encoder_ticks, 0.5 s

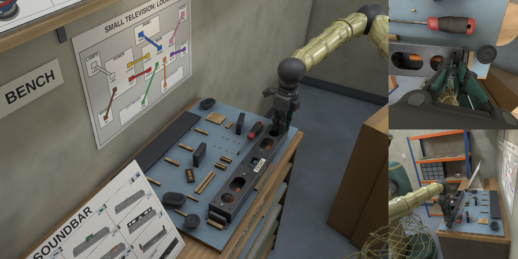R joints 123 76 56 134 95 84 90, 511 -344 88, 0 1 -100, -56 -83 0, 15. Torso joints 571. Base. Camera 631 727 897, 15 -77 -62, -98 -18 -1
3452,2911,2690,3573,3131,3001,3068,15,571,0,0,2048

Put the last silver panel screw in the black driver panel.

3459,2924,2684,3570,3129,3010,2402,15,571,0,0,2048
